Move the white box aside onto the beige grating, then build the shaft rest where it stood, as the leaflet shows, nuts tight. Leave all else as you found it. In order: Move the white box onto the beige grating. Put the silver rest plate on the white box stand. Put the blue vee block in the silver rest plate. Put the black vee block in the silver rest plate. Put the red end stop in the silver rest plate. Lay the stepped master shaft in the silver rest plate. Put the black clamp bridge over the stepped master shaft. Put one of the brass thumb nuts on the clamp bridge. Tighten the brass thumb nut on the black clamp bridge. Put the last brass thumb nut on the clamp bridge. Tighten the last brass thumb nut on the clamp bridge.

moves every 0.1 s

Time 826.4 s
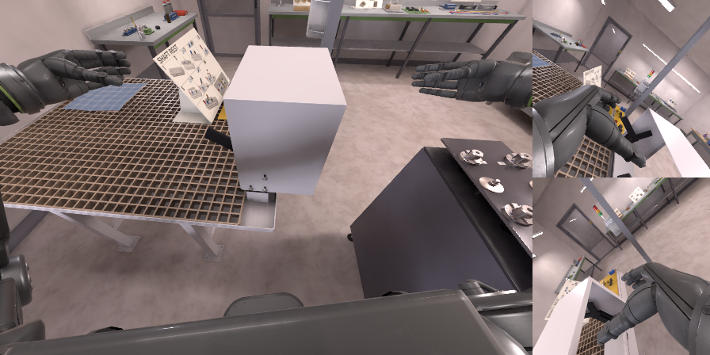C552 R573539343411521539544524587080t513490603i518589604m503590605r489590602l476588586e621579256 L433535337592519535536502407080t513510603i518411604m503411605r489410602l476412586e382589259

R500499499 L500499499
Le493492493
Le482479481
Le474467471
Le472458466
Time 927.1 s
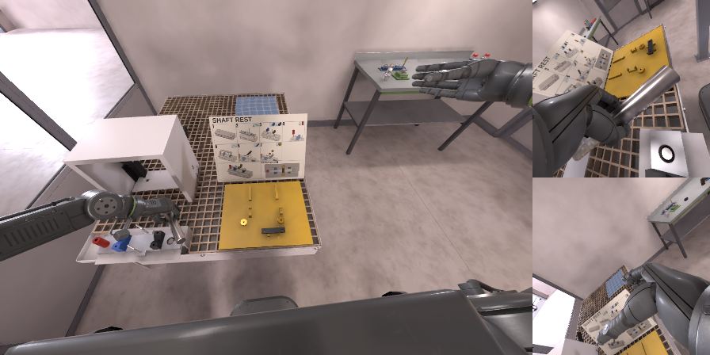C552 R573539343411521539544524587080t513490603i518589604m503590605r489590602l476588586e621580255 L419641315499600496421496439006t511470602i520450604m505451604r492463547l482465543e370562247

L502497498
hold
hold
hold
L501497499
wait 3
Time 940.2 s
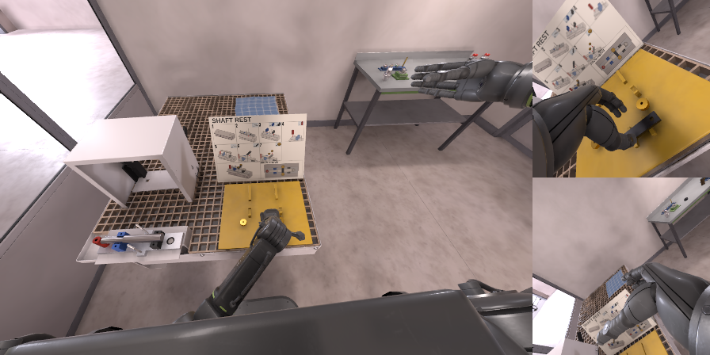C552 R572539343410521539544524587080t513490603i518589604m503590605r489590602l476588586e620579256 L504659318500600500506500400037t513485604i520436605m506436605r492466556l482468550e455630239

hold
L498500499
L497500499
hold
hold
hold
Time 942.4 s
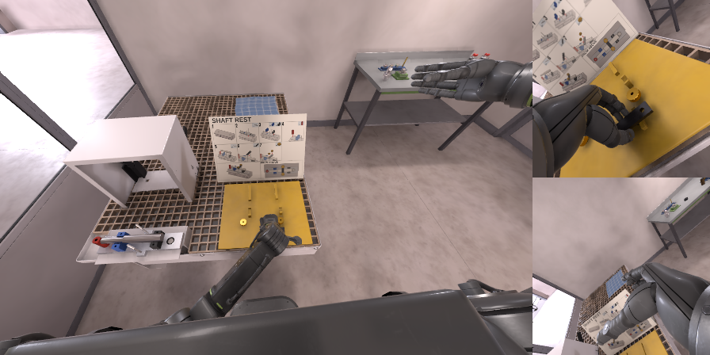C552 R572539343410521539544524587080t513490603i518589604m503590605r489590602l476588586e620579256 L503669318500600500506500400020t513478604i520446606m506445605r492466556l482467550e451630241

Lt500497500i500506500m500505500
Lt500501500i500501500m500505500
Lt500496499i500503499m500502499
Lt501487496i499506497m499505497r500500498l500500498
Lt502479493i498510496m499507496
Lt502479493m499508496r500500497
Li498510496m500509496l501500498
Li499510497r500500498
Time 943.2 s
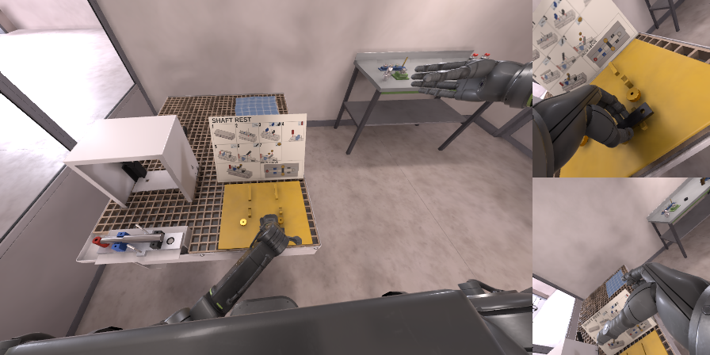C552 R572539343410521539544524587080t513490603i518589604m503590605r489590602l476588586e620579256 L503669318500600499506499400015t513476604i519449605m505448605r492466553l482467548e451630241

Lr500500498l501500498
Lr500500498l500500498
hold
L499498499r500500498l500500498
L499493499
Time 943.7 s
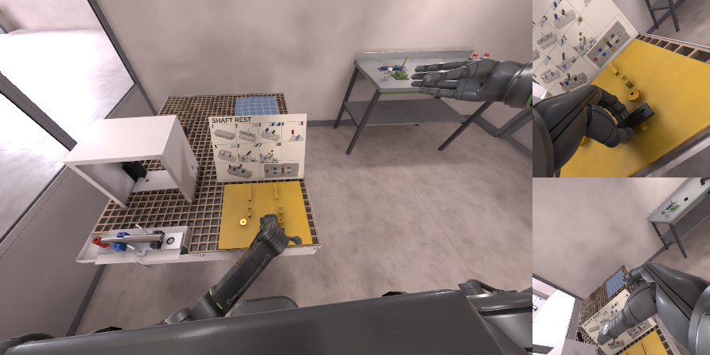C552 R572539343410521539544524587080t513490603i518589604m503590605r489590602l476588586e620579256 L503669318500600499506499400015t513476604i520449605m506448605r492467550l482467545e451630241

L498486499501501500500
L490475497503504500500r499499498l500499499
L479469496505508500500t502483494i498510497m499508497
L465469494508513500500
L455475493511517499500
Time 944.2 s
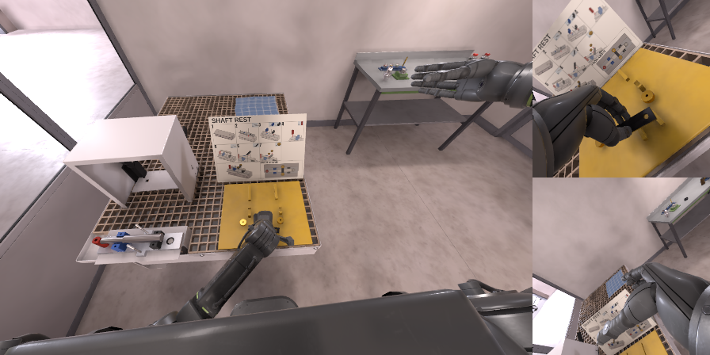C552 R572539343410521539544524587080t513490603i518589604m503590605r489590602l476588586e620579256 L496659317500600505497505400008t511473603i520453605m506451604r491466548l482466544e444631239

L449481492512519499500m499508497r500499499l500499499
L446483491513520500500e422486485
L444484491512521501500
L443484491511522502500
L442485491509522503500
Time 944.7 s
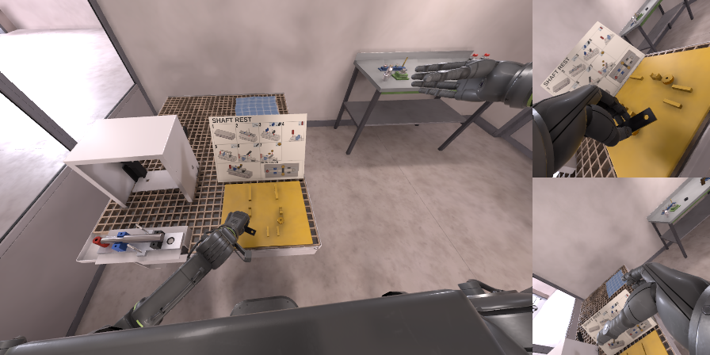C552 R573539343410521539544524587080t513490603i518589604m503590605r489590602l476588586e620579256 L475653315503598521469521408008t511473604i519453605m505451604r492465547l482465543e414625233

L440485491507523504500
L439485491505523506500
L439486492504523507500
L439486492502522509500
L440487493501521511500
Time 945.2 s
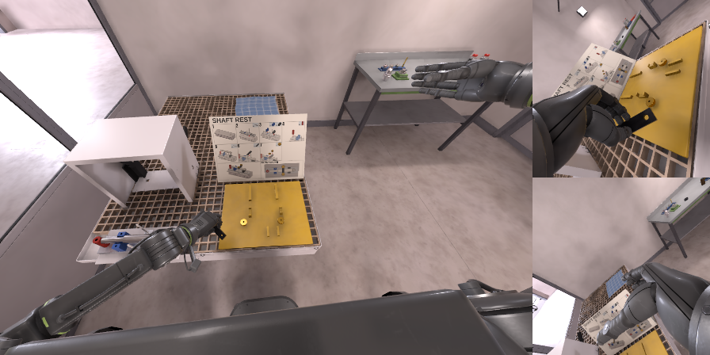C552 R573539343410521539544524587080t513490603i518589604m503590605r489590602l476588586e621580256 L452647312502596527439523424008t511473604i519453605m505451604r492465547l482465543e384602233

L440487493500521511500
L440488493499522511500
L439488493497522510500
L437488493496521509500
L437488494495520507500
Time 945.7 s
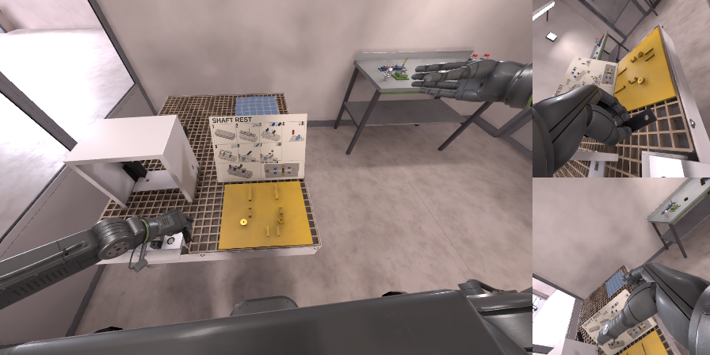C552 R573539343411521539544524587080t513490603i518589604m503590605r489590602l476588586e621580256 L428643309496597524416510446008t511473604i519454605m505451604r492465547l482465543e370572235

L438489495494520505500
L441489495492521503500
L443489495491522502500
L445489495490522500500
L446490495488522499500
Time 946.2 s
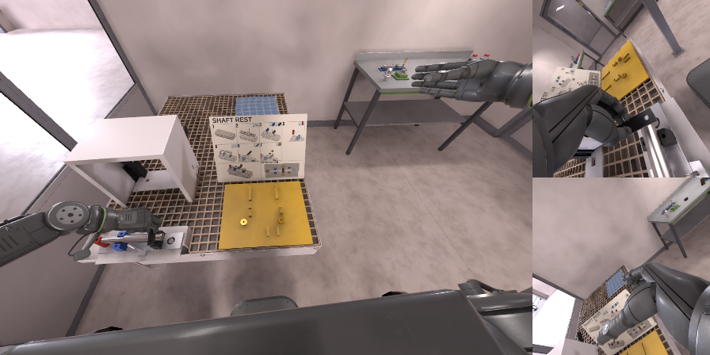C552 R573539343411521539544524587080t513490603i518589604m503590605r489590602l476588586e621580256 L404639307497599514404501471008t511473604i519454605m505451604r492465547l482465543e368561233

L448492496488521498500
L451494495488520499500
L463500496490515499500
L477506496493510500500
L490508497
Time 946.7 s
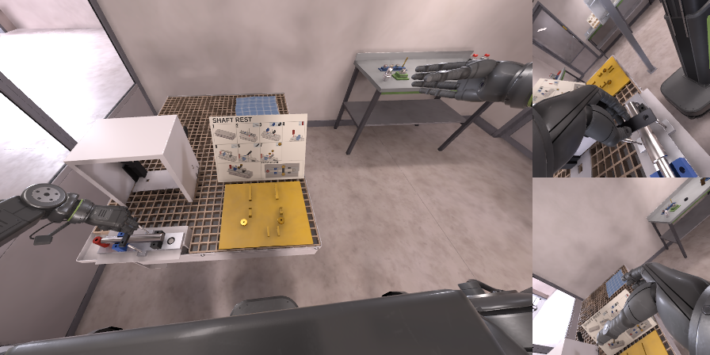C552 R573539343411521539544524587080t513490603i518589604m503590605r489590602l476588586e621580256 L389639305500600501400501493008t511473604i519454605m505451604r492465547l482465543e369567237

hold
L499502498
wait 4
L501499499
L502499499
hold
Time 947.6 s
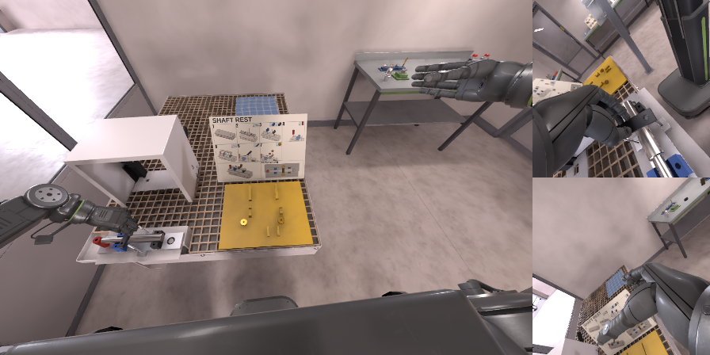C552 R573539343411521539544524587080t513490603i518589604m503590605r489590602l476588586e621580256 L388640305500600500400500494008t511473604i519454605m505451604r492465547l482465543e369568238

hold
hold
L501499499499498503500
L503499500499495507500
L505499500497492512500
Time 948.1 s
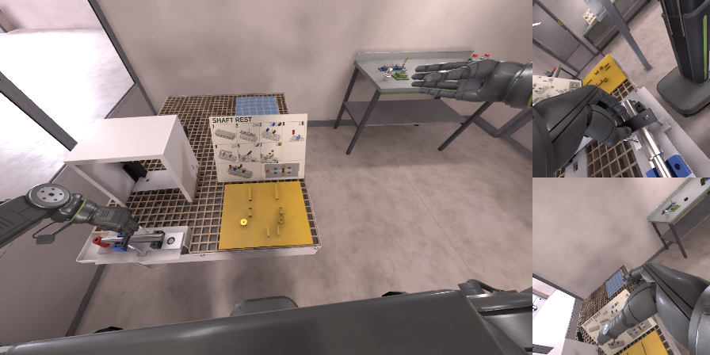C552 R573539343411521539544524587080t513490603i518589604m503590605r489590602l476588586e621580256 L389640305496600499400496491008t511473604i519454605m505451604r492465547l482465543e369568238

L506498500497490515500
L506498499497490515500
L506498500498492512500
L504498500499494508500
hold
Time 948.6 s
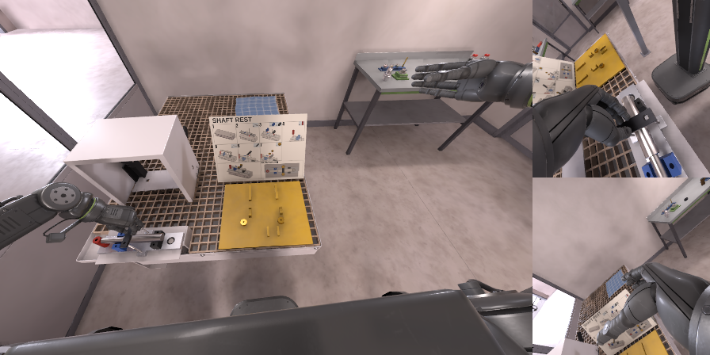C552 R573539343411521539544524587080t513490603i518589604m503590605r489590602l476588586e621580256 L390640305479598494404478480008t511473604i519454605m505451604r492465547l482465543e369566237

hold
hold
hold
L501502498500500502500
L501504498500500503500
L501507498500500504500
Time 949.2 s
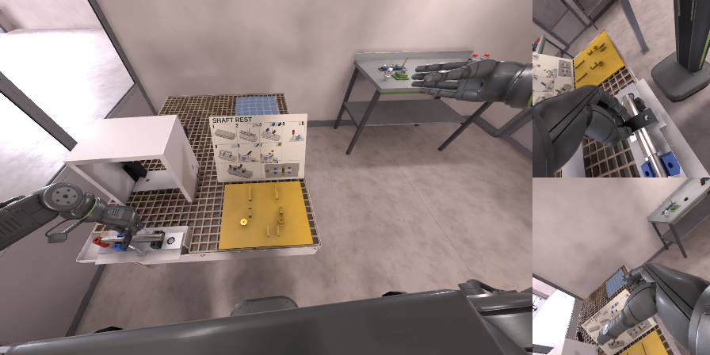C552 R573539343411521539544524587080t513490603i518589604m503590605r489590602l476588586e621580256 L390640305477597494405476480008t511473604i519454605m505451604r492465547l482465543e369566237

L501507498
L501507498500500502500
L501506498
hold
hold
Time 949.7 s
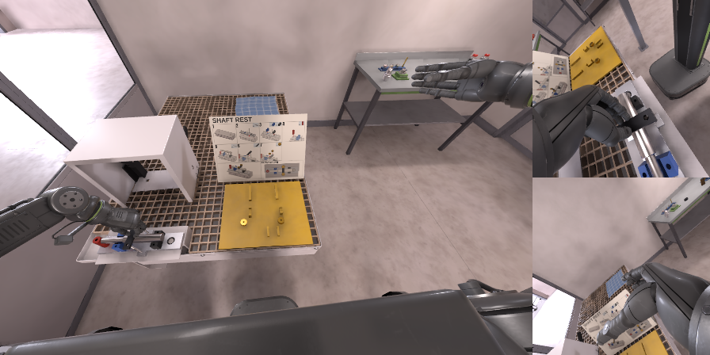C552 R573539343411521539544524587080t513490603i518589604m503590605r489590602l476588586e621580256 L390643304474596493406474480008t511473604i519454605m505451604r492465547l482465543e369567238

L500500499
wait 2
L500502499
L500506499
L500510499
L501513499
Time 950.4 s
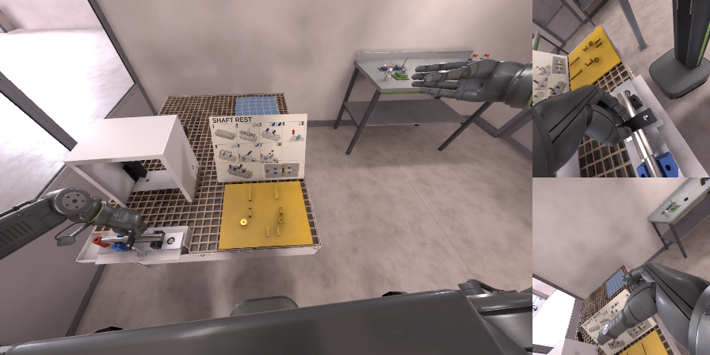C552 R573539343411521539544524587080t513490603i518589604m503590605r489590602l476588586e621580256 L390645305474596493406474480008t511473604i519454605m505451604r492465547l482465543e369568238

L501512500
L501511499
hold
hold
hold
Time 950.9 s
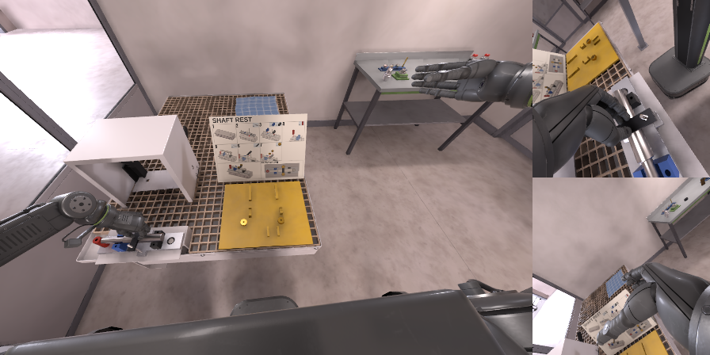C552 R573539343411521539544524587080t513490603i518589604m503590605r489590602l476588586e621580256 L390649305474596493406474480008t511473604i519454605m505451604r492465547l482465543e370570239

L500501499i499507497r500499500
Lt503488496i499502498m500503498r500500501l500500501
L500500499t503499499i500493500m500495500r500501503l500501503
Lt502507501i501487501m500490501r500502507l501503505
Lt502509501i501487501m500489501r500501505l501502506
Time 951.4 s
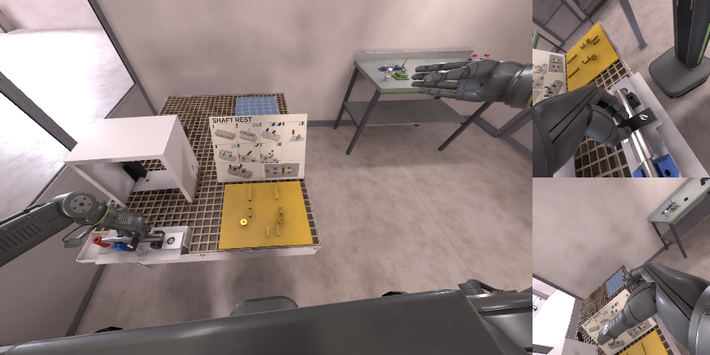C552 R573539343411521539544524587080t513490603i518589604m503590605r489590602l476588586e621580256 L390649305474596493406473480013t512474603i519449604m505447604r492466550l482466545e370570239

L500500499t501510501i501488501
Li500489501m500494501r500500502
Lt500501500i500490501m500495501l500500501
L500500500i500490501r500500502
L500495500i501490502m500496501
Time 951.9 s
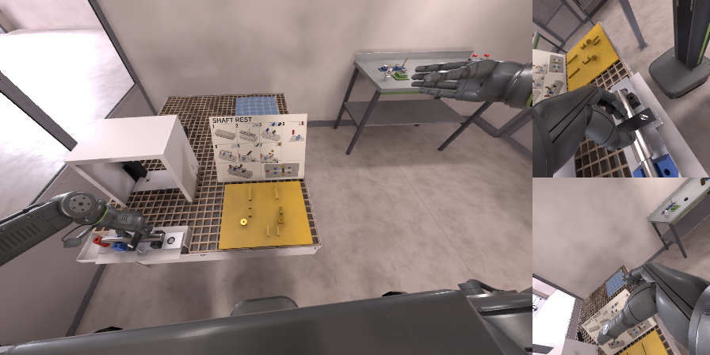C552 R573539343411521539544524587080t513490603i518589604m503590605r489590602l476588586e621580256 L390649305474596493406474480029t513482604i519442604m505440605r492467555l482467550e370570239

L503489500501500500500
L513481502505500498500m500500501
L526477504510500495500i500500501m500502500
L541483507516501492500i500505499
L553493509519501490500i500506499
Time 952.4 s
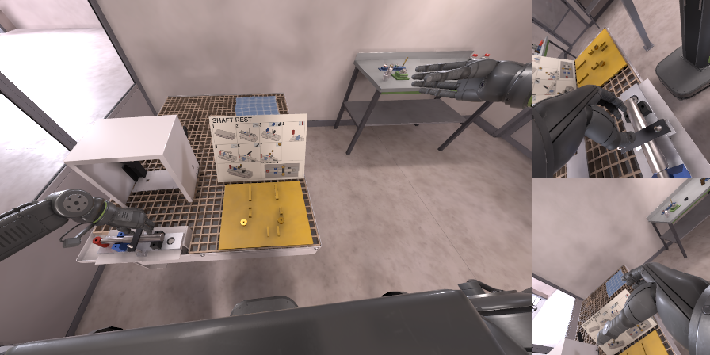C552 R573539343411521539544524587080t513490603i518589604m503590605r489590602l476588586e621580256 L397643306478598502405479478032t513482604i520435606m505439606r492466555l482467550e369566236

L562502512520501489500
L568507514519500489500m500501500
L571510516516500489500
L572512516512500489500e510533520
L573513517507500490500e515540526
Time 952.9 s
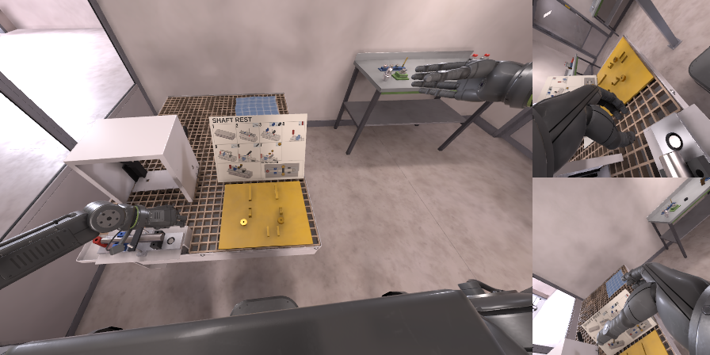C552 R573539343411521539544524587080t513490603i518589604m503590605r489590602l476588586e621579256 L423645313491597525403498475029t513482604i520439605m505440605r492466555l482467550e370574239

L573513517503499492500
L573514518498499493500
L572516519494498495500
L572517519489498496500
L571518519486498498500
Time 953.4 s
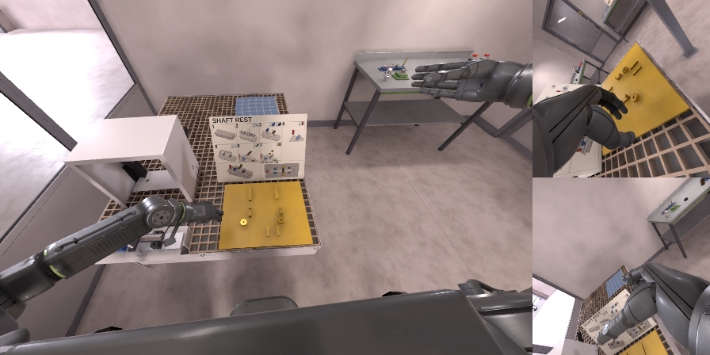C552 R573539343411521539544524587080t513490603i518589604m503590605r489590602l476588586e621580256 L452652321500598521404506473029t513482604i520439605m505440605r492466555l482467550e381593254

L567517518483499499500
L560516516483499500500
L543516511487499501500
L526516506
L511512502497499500500
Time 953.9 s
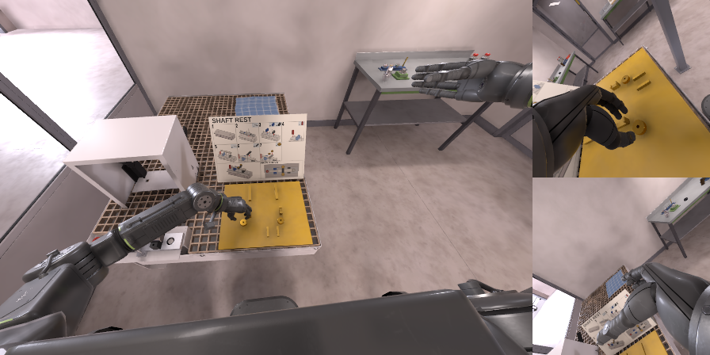C552 R573540343411521539544524587080t513490603i518589604m503590605r489590602l476588586e620580255 L473659326500600501404500471029t513482604i520439605m505440605r492466555l482467550e399604269

hold
hold
L499500499500500500500
hold
hold
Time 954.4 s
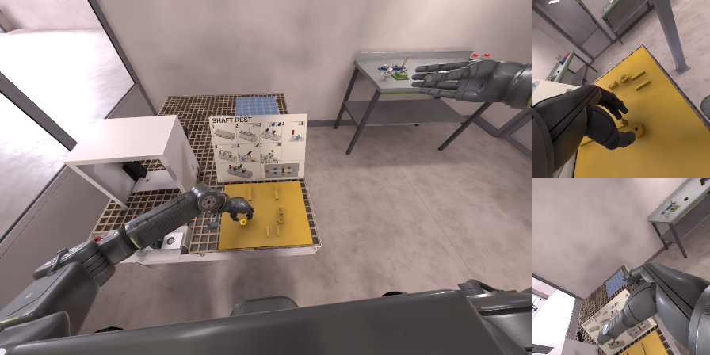C552 R573539343410521539544524587080t513490603i518589604m503590605r489590602l476588586e621580256 L475661327500600500404500471029t513482604i520439605m505440605r492466555l482467550e400605270

L499504499t500505500i500495500m500495500
L499510499
L498518499
L498523499
L499523499
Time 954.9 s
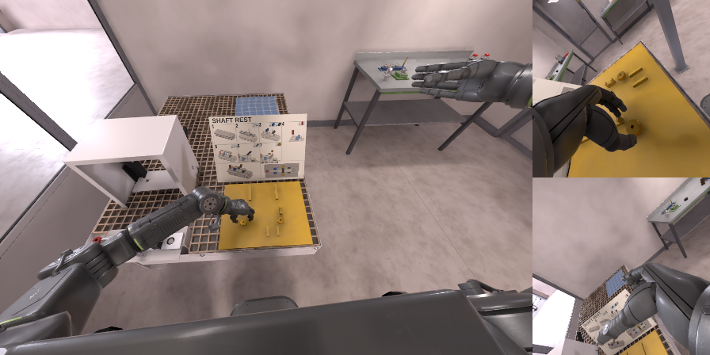C552 R573539343411521539544524587080t513490603i518589604m503590605r489590602l476588586e620580256 L474666327500600500404500471039t512486604i520434605m505435606r492466555l482467550e402606269

L499519499
L499512499
hold
L499502498
hold
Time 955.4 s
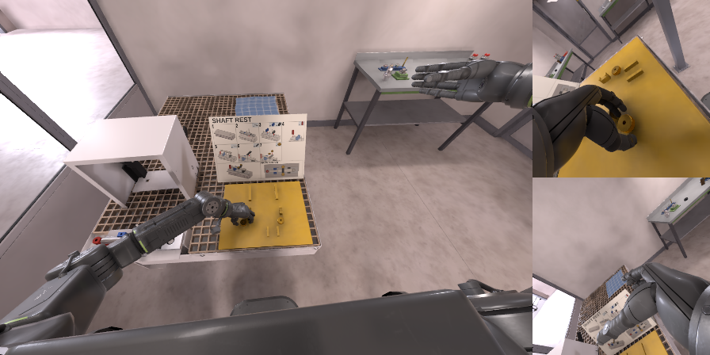C552 R573539343410521539544524587080t513490603i518589604m503590605r489590602l476588586e620580255 L474671327500600500404500471039t513486604i520434605m505435606r492466555l482467550e403608269

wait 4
L498499499
hold
hold
hold
Lt500497500i500503500m500503500
Lt500495500i500505500m500505500
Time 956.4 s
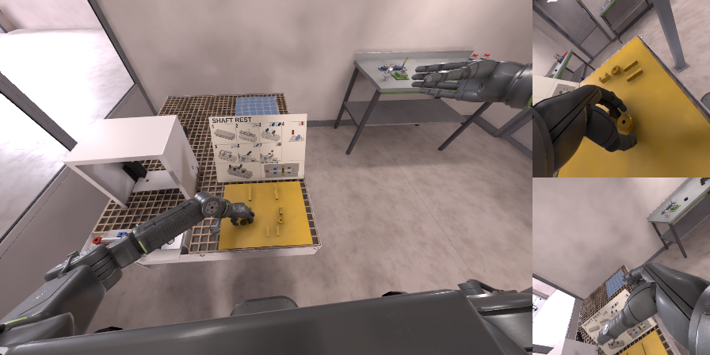C552 R573539343410521539544524587080t513490603i518589604m503590605r489590602l476588586e620580256 L474671327500600500404500471038t513486604i520435605m505436606r492466555l482467550e403608269

Lt500495500m500505500
Lt500496500i500505500m500506500
Lt500496500i500505500m500506500
Lt500496500i500505500m500506500
Lt500496500i500505500m500506499
